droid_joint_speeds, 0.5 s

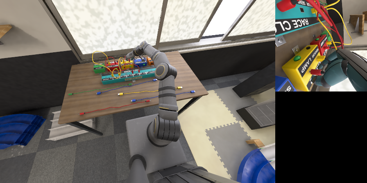R joints 21 65 40 48 10 50 -113, 695 69 72, 52 2 -85, 1 100 3, 12, tips 13 22 104, 13 57 106, 5 37 63. Torso joints 468. Base. Camera 8 144 625, 52 -11 -85, -21 -98 0

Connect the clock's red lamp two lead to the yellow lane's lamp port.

[-0.01, -0.03, 0.00, -0.03, 0.00, 0.04, 0.03, 0.85, 0.000, 0.000, 0.000, 0.000, 0.000, 0.000, 0.000, 0.000, 0.000, 0.000, 0.000, 0.000, 0.000]
